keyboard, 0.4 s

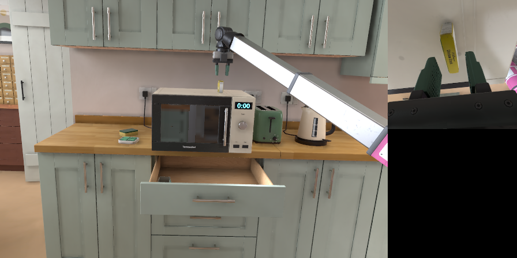R 141 42 1489, 0 100 3, 100 0 3, 38. Camera 1284, 1 22 98, 100 -3 0

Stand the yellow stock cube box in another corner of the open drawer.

> a5 f45 s1 k2 e1 x8
